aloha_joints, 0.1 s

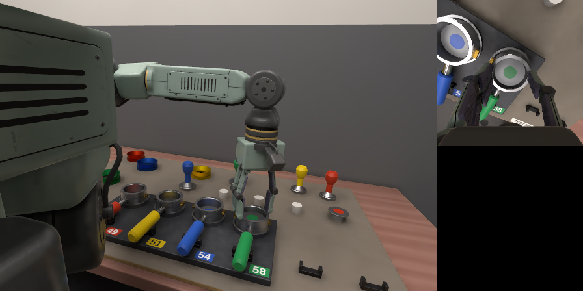R joints -39 109 76 127 66 89 58, 538 -175 78, 0 0 -100, 51 -86 0, 58. Torso joints 570. Base. Camera 78 -225 336, 92 27 -27, 30 -95 6
[-0.678, 1.903, 1.322, 2.223, 1.160, 1.558, 1.020, 0.48, 0.570, 0.000, 0.000, 0.000]

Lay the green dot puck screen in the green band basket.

[-0.679, 1.902, 1.322, 2.223, 1.160, 1.558, 1.020, 0.51, 0.570, 0.000, 0.000, 0.000]
